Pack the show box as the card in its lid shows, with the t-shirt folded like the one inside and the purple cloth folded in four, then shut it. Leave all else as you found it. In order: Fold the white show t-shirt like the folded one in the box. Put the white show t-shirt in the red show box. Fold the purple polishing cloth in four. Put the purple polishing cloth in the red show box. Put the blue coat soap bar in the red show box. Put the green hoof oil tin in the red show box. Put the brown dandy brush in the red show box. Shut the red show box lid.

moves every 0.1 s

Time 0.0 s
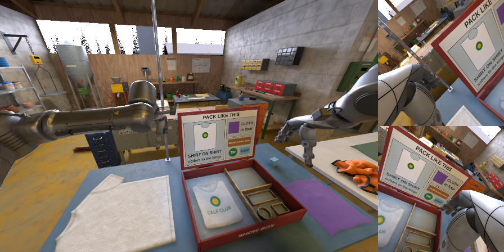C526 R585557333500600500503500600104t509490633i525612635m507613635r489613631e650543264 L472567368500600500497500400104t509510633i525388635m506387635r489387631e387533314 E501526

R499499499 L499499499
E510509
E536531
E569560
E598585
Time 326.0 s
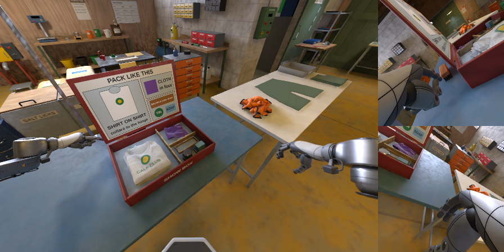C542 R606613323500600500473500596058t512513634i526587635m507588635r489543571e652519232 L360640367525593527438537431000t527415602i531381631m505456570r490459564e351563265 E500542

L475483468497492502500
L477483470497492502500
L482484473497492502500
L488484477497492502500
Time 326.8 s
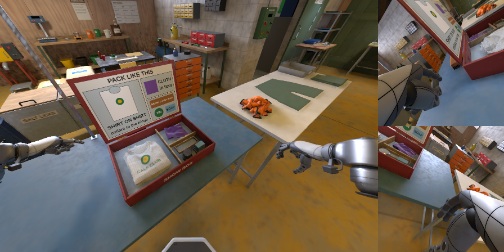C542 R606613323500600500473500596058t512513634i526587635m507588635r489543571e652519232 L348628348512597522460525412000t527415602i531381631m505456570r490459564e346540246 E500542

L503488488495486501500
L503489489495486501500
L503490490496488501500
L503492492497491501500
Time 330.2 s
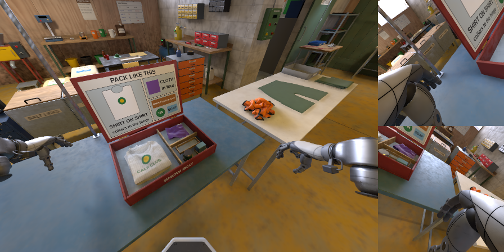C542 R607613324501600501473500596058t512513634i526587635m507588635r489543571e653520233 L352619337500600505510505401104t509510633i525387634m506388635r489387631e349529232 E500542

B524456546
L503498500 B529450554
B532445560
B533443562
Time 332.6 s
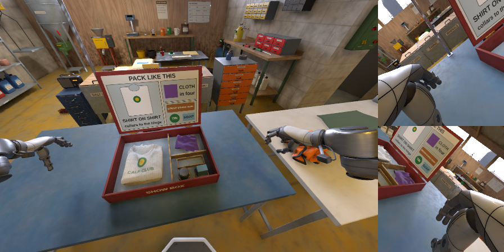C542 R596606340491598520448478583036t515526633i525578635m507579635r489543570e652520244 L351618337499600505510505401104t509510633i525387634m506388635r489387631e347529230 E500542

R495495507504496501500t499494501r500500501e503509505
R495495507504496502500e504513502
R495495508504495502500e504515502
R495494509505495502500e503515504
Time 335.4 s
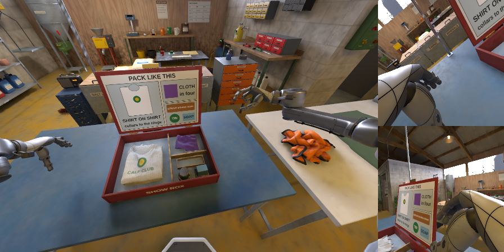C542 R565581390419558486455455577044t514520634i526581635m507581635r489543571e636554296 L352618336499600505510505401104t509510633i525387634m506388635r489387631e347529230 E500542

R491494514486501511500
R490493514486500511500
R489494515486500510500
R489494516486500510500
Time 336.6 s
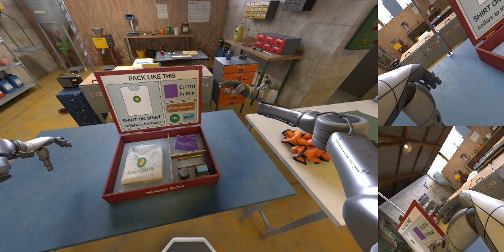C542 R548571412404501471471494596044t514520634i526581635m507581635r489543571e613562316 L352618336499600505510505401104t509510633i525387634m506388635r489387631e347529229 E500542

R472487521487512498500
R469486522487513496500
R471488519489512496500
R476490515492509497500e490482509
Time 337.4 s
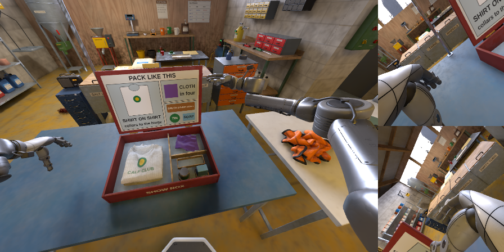C542 R531564425400502492493518598044t514520634i526581635m507581635r489543571e610551320 L352618336499600505510505401104t509510633i525387634m506388635r489387631e347529229 E500542

hold
R496499497
R490499496e496496502
R484499494e495495504
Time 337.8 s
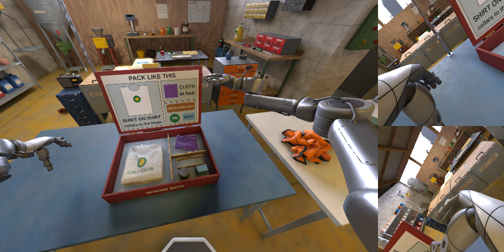C542 R529565425400502492493518598044t514520634i526581635m507581635r489543571e610551320 L352618336499600505510505401104t509510633i525387634m506388635r489387631e347529229 E500542

R479498493
R476499492
R475499492
R479498493 L501498498
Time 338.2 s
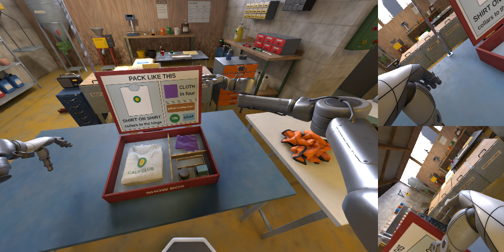C542 R519565422400502492493517598044t514520634i526581635m507581635r489543571e608551321 L352619336499600505510505401104t509510633i525387634m506388635r489387631e347529229 E500542

R484499495
R491499496
R497499497
R501499498501500500500
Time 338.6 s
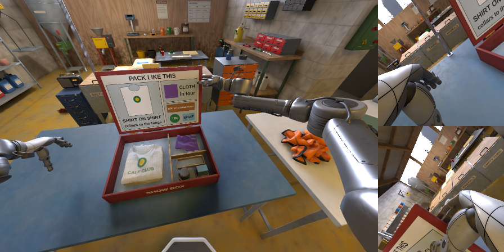C542 R515565421400502492493518598044t514520634i526581635m507581635r489543571e607552322 L352619336499600505510505401104t509510633i525387634m506388635r489387631e347529229 E500542

hold
Rt500501500
Rt501505500i500497500m500497500
Rt501508500i500493500m500493500
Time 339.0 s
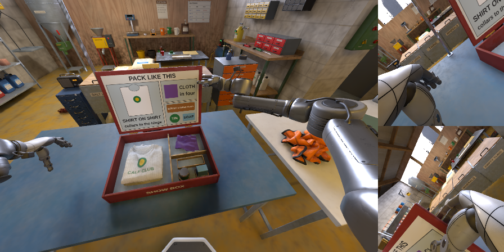C542 R515565421400502492493517598040t514523634i526579635m507579635r489543571e607552322 L352619336499600505510505401104t509510633i525387634m506388635r489387631e347529229 E500542

Rt502510500i500490500m500490500
Rt502510500i500489500m500489500
Rt500504500i500495500m500496500
Rt501509498i499496499m499496499r500500499
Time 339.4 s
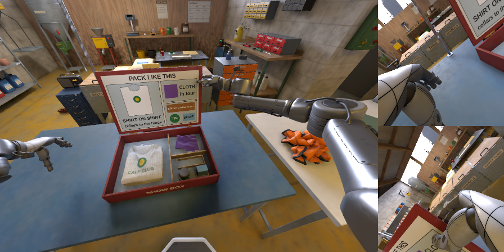C542 R515565421400502492493517598019t516533634i526568635m507569635r489543571e607552322 L352619336499600505510505401104t509510633i525387634m506388635r489387631e347529229 E500542

Rt500499500i500499500m500499500r501500500
Rt500501500i500496500m500496500r500500501
Rt500500501r500500501
Rt501513496i499495498m500494497r499500498
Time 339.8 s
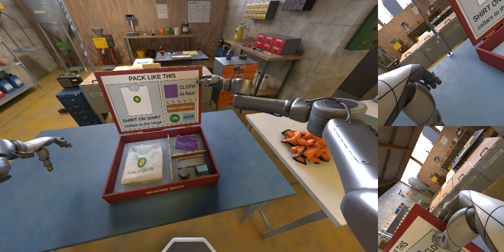C542 R515565421400502492493517598014t516535634i526565635m507566635r489543572e607552322 L352619336499600505510505401104t509510633i525387634m506388635r489387631e347529229 E500542

Rt500499500i500500501m500499500r500500499
Rt500501500i500500501
Rt500509497i499494498m499495498r500500498
Rt502522492i498489495m499490495r500500497
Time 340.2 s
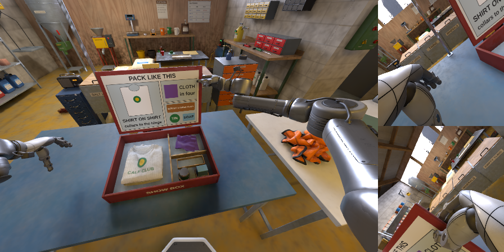C542 R515565421400502492493517598007t517541633i525563635m507564634r489543570e607552322 L352619336499600505510505401104t509510633i525387634m506388635r489387631e347529229 E500542

Rt501516494i499491496m500491496r500500497
Rt500511496i499493498m500494498r500500497
Rt500509497i499494498r500500497
Rt500507498i499495499m499496499r500500497
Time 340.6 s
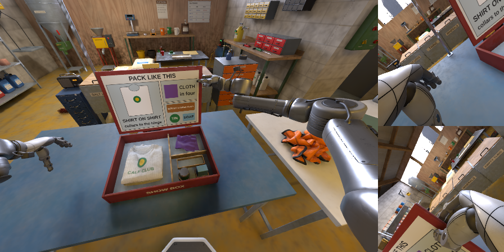C542 R515565421400502492493517598003t517543632i525562635m507562634r489544565e607552321 L352619336499600505510505401104t509510633i525387634m506388635r489387631e347529229 E500542

Rt499505499i500497499m500497499r500501497
Rt499502499i500498499m500498499r500501497
Rt499500500i500499500m500499500
Rt499498500i499500500m500499500r500502499
Rt499498501m500501500r500501501
Rt499498501i500501500r500500502
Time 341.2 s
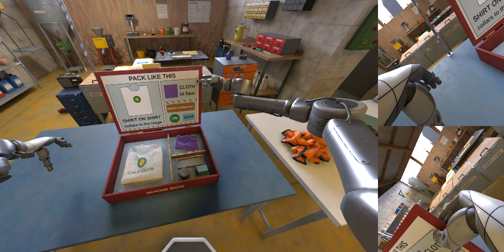C542 R515565421400502492493517598007t517540633i525563635m507563635r489546562e607552321 L352619336499600505510505401104t509510633i525387634m506388635r489387631e347529229 E500542

Ri501500500r500499503
Rt499497501i501501501m500501501r500499506
Rr500499506
Rr500499505
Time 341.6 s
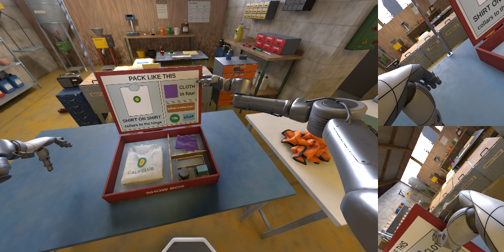C542 R515565421400502492493517598011t516537634i526565636m507565635r489544568e607552322 L352619336499600505510505401104t509510633i525387634m506388635r489387631e347529229 E500542

Rr500499503
hold
hold
R502498495502499501500
R503497491503499501500
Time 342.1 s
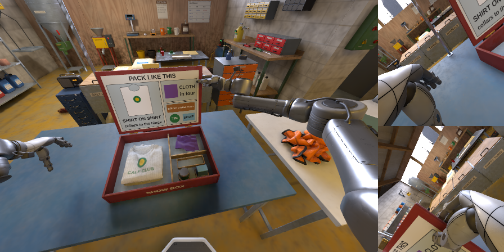C542 R515564420400502492492516598012t516537635i526565636m507565636r489543571e608553321 L352619336499600505510505401104t509510633i525387634m506388635r489387631e347529229 E500542

R504497486505498502500i500499499
R505497482507497502500m500499499
R505497480508497502500m500498499
R505498479508497502500
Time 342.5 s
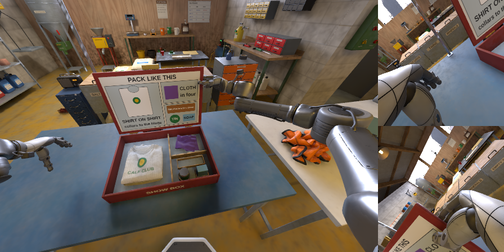C542 R516564415401501489489508599013t516537635i526566636m507566636r489543571e612557318 L352619336499600505510505401104t509510633i525387634m506388635r489387631e347529229 E500542

R505499478508496502500i499498499
R505499478508496502500
R505500477509496502500
R505501476510496502500i500499500
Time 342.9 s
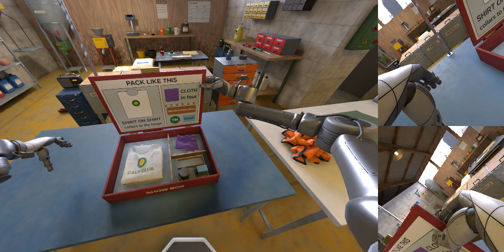C542 R517563407401500485485497599012t516537635i525564635m507565635r489543571e617563313 L352619336499600505510505401104t509510633i525387634m506388635r489387631e347529229 E500542

R506502476510496502500
R506502476509496502500
R505502478508496501500m500501500
R504502482507497501500i500501500
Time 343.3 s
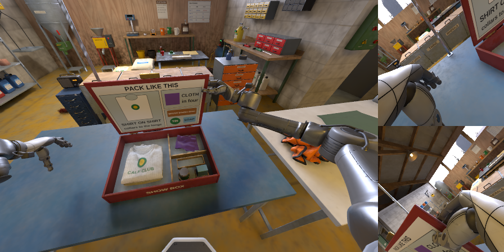C542 R519564397402501480480483596011t516536635i525564635m507564635r489543571e621569308 L352619336499600505510505401104t509510633i525387634m506388635r489387631e347529229 E500542

R503501489505498501500
hold
Rm500499500
hold
R501499498 L501498499t501496501i500505501m500502500r500501500
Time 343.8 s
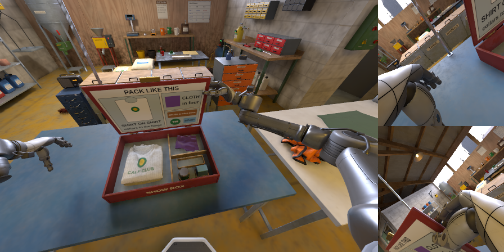C542 R520565393403501478478477595013t516536635i525565635m507565635r489543571e622571307 L352619336499600505510505401104t509510633i525387634m506388635r489387631e347529230 E500542

R501500494502499501500 L502497502t501493501i500508501m500505500r500505500
R502502489504498501500t500501499 L503497506500499500500t502490500i500510500m500509500r500508500
R504504484506497501500 L504497509t502490500i500510500m500510500r500510500e502492516
R506505479508497501500 L504495511500499500500t502490500i500510500m500511500r500510500e502492517
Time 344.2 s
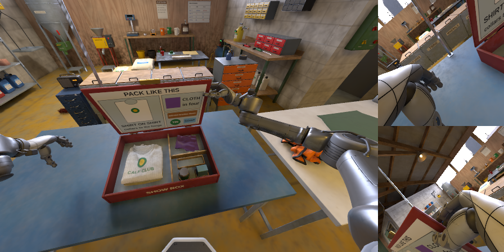C542 R520566389403502475476472593012t516536634i525565635m507564635r489543571e623573306 L352618339500600505511505401085t510499634i525399635m506396635r489396631e348527233 E500542

R506507475511496501500 L503494511500498500500t501495500i500505500m500510500r500510500e501497515
R506509473512496500500 L503494511t501495500i500504500m500505500r500505500e499504511
R506511472512496500500 L504495511499498500500t500497500m500501500r500504500e497514507
R505512472512495501500t500501500 L504495511t501486500i500509500m500503500
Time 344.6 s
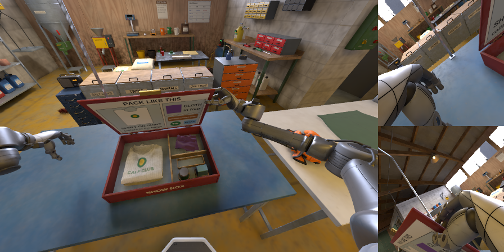C542 R522570379404506471471458586013t516536634i525565635m507564635r489543571e626578300 L353617345500600504514504401071t512492634i525406635m506405635r489405631e347528238 E500542

R506513474512495501500 L505497511t500499500i500501500m501500500
R505514474513495500500 L505497512500499500500m500501500
R505515475513496500500t500502500 L505497512500498500500
R506516476512496500500 L504496513
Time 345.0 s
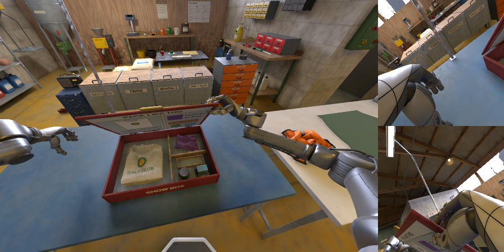C542 R524575369406511467467445577014t516535634i525565635m507564635r489543571e628583295 L355616349500600504515504401067t512490634i525408635m506406635r489406631e346536240 E500542

R506517476512496499500t501503500 L504496512500498500500
R505519477513496499500t501504500 L504496512
R505519478513496499500 L504496512499498501500
R504520479512496499500t501505499 L504496512
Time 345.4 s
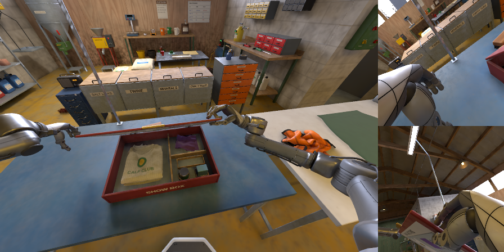C542 R526583360408518465463433564014t516534635i525565635m507564635r489543571e629587291 L356615355500600503518503402068t512491634i525407635m506406635r489406631e346544244 E500542

R504521480512496499500t501505499 L505496513500499500500
R504522480513496499500 L505496513500499500500
R504522481513497499500 L504496512500498500500
R504523483512497498500t501505498 L504496512500498500500
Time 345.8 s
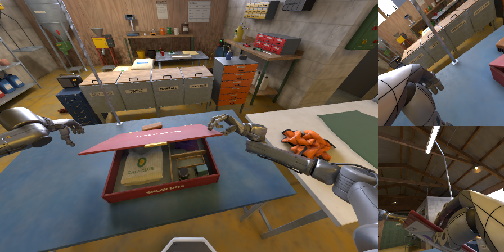C542 R527594350410526465459422547013t516536635i525565635m507564635r489543571e629591287 L358614361500600502520502402068t512491634i525407635m506406635r489406631e346550249 E500542

R504523484512497498500 L504496512
R503524485513497498500 L504496512500499500500
R503525486513497498500 L504497512499498500500
R503526487513497498500 L504496513
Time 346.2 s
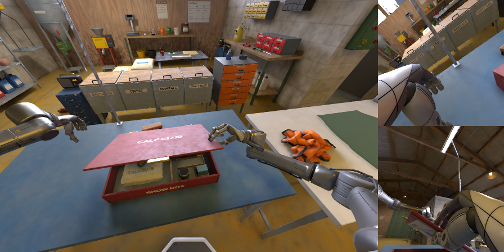C542 R528603345412534468456417533011t516537634i525565635m507564635r489543571e629594285 L359613366500600501522501402068t512491634i525407635m506406635r489406631e347554254 E500542

R503525488512498498500 L504496513500499500500
R502523490511499498500 L504496512500499500500
R502522491510499498500 L504496512500498500500
R502520493509499498500 L504496512500498501500
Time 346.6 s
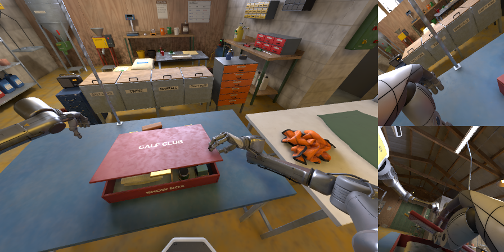C542 R529616340414542473453413517012t516537634i525565635m507564635r489543571e628598283 L360611373500600500524500403068t512491634i525407635m506406635r489406631e349558260 E500542

R501515495508499498500 L504496513
R501511496506499499500 L504496512500499500500
R501508497504499499500 L504497510
R501505498503499499500 L503497507500499500500
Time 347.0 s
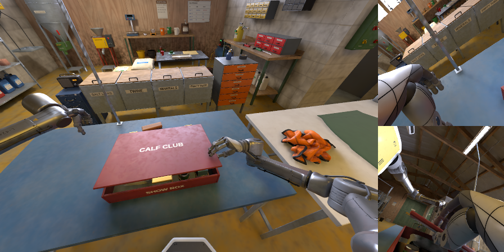C542 R529622339414546476451413508012t516537634i525565635m507564635r489543571e627600282 L362611378500600500526500403068t512491634i525407635m506406635r489406631e351561265 E500542

R501502498
Rt501503500
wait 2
L500499499
Rt501505499
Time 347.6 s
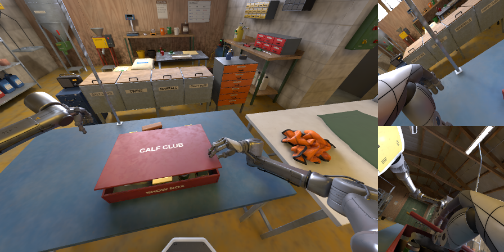C542 R529623339415546476451413507013t516536635i525565635m507564635r489543571e626600282 L362610379500600500526500403068t512491634i525407635m506406635r489406631e351561266 E500542

L504499502
L512499507500499500500
L520499513500498500500
L527499518
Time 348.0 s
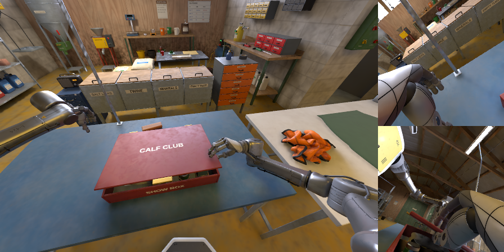C542 R529623339415547476451413507013t516536635i525565635m507564635r489543571e627600282 L366611382500600500527500404068t512491634i525407635m506406635r489406631e353564270 E500542

Rt501506498 L530500520500498501500
L532501520
L532501520501498500500
L532501519
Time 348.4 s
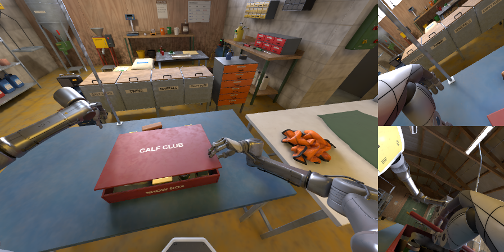C542 R529623339415546476451413507012t516536634i525565635m507564635r489543571e626600282 L377611390500600499529499404068t512491634i525407635m506406635r489406631e359570282 E500542

L531501518500498500500e519509527
Rt501505499 L532501517e520507527
L532502517500498500500e521508526
L532503516
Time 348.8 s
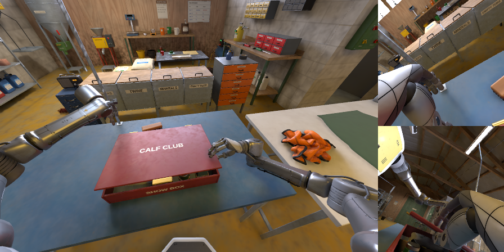C542 R529623338415546476451413507012t516536634i525565635m507564635r489543571e626600282 L390612398500600499532499405068t512491634i525407635m506406635r489406631e367573292 E500542

L533504515501498500500
L534505514
L536506514501499500500
L536507514500499500500
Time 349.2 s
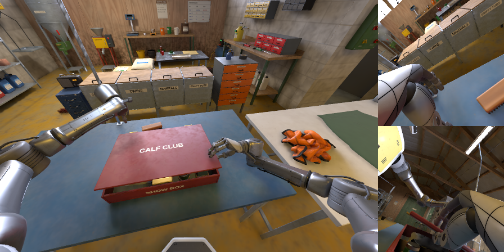C542 R529623338415546476451413507012t516536634i525565635m507564635r489543571e626600282 L406615405500600500534500406068t512491634i525407635m506406635r489406631e376577301 E500542

L537509514500498500500
L536511513
L533513512
L530514511501499500500
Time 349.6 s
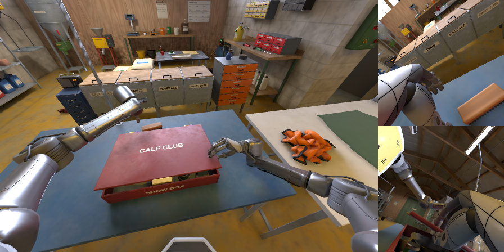C542 R529623338415546476451413507012t516536634i525565635m507564635r489543571e626600282 L420619411500600499536499407068t512491634i525407635m506406635r489406631e387581309 E500542

L527516510501498500500e526506515
L524517509
R500498499 L520522507
L517529506
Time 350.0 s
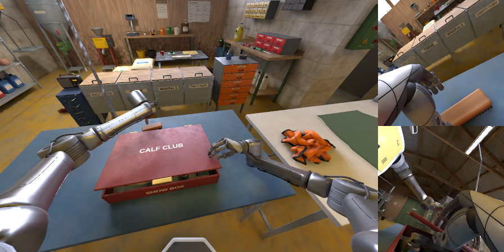C542 R529623338415546476451413507012t516536634i525565635m507564635r489543571e626600282 L431628416500600500538500407068t512491634i525407635m506406635r489406631e397585314 E500542

L511534504
L506535502
L502532500
Rt501506499 L500525498
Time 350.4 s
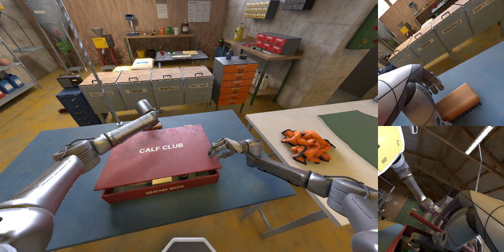C542 R529623338415546476451413507012t516536634i525565635m507564635r489543571e626600282 L435643417500600500538500407068t512491634i525407635m506406635r489406631e403591314 E500542

L499515498
L499506499
hold
hold
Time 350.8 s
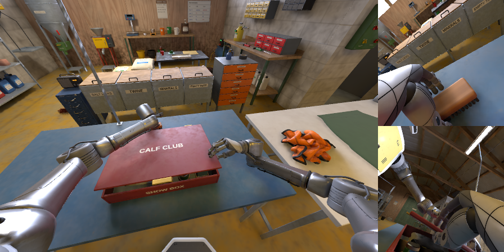C542 R529623338415546476451413507012t516536635i525565635m507564635r489543571e626600282 L435647417500600500538500407068t512491634i525407635m506406635r489406631e404593313 E500542

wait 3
L499498497
hold
Rt501506498 L498499498
L499499499
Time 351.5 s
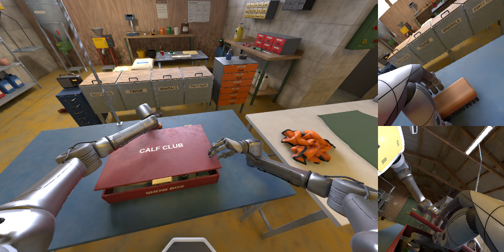C542 R529623338415546476451413507012t516536635i525565635m507564635r489543571e626600282 L434647417500600500538500407068t512491634i525407635m506406635r489406631e404593313 E500542

hold
Lt500498500i500502500m500502500r500502500
Lt501495500i500505500m500505500r500505500
Li500505500
Lt501495500i500505500m500505500r500505500
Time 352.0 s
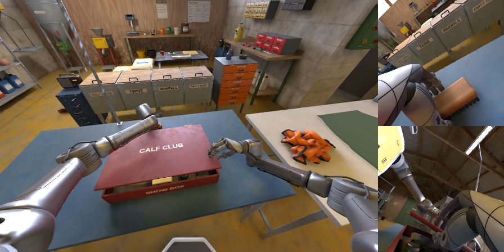C542 R529623338415546476451413507012t516537634i525565635m507564635r489543571e626600282 L434647417500600500538500407060t512487634i525411635m506410635r489410631e404593313 E500542

Lt501496500i500505500m500505500r500505500
Lt501496500i500505500m500505500r500505500
Lt501496500i500505500m500505500r500505500
Lt501496500i500505500m500505500r500505500
